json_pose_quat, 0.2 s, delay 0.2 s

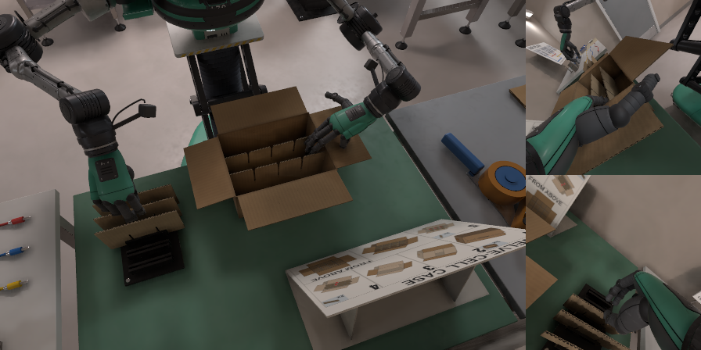R 575 -300 166, 4 -1 -100, 100 1 4, 14, tips 15 32 124, 24 61 125, 6 62 125, -10 40 66, -21 39 59. L 492 199 80, 0 -14 -99, 0 99 -14, 66, tips 115 -41 51, 23 -120 117, 4 -123 122, -14 -121 116, -17 -40 55. Base. Camera 965 -134 812, -50 15 -85, 30 95 -1
{"right": {"position": [0.575, -0.300, 0.166], "rotation": [0.016, 0.703, 0.711, 0.012], "gripper": 0.014, "thumb": [0.015, 0.032, 0.124], "index": [0.024, 0.061, 0.125], "middle": [0.006, 0.062, 0.125], "ring": [-0.010, 0.040, 0.066], "little": [-0.021, 0.039, 0.059]}, "left": {"position": [0.492, 0.199, 0.080], "rotation": [0.002, -0.002, -0.998, 0.068], "gripper": 0.066, "thumb": [0.115, -0.041, 0.051], "index": [0.023, -0.120, 0.117], "middle": [0.004, -0.123, 0.122], "ring": [-0.014, -0.121, 0.116], "little": [-0.017, -0.040, 0.055]}, "base": [0.000, 0.000, 0.000]}

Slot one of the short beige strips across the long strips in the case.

{"right": {"position": [0.581, -0.320, 0.132], "rotation": [0.020, 0.706, 0.708, 0.014], "middle": [0.006, 0.061, 0.125]}, "left": {"index": [0.022, -0.120, 0.117], "middle": [0.004, -0.124, 0.122], "little": [-0.017, -0.039, 0.055]}}
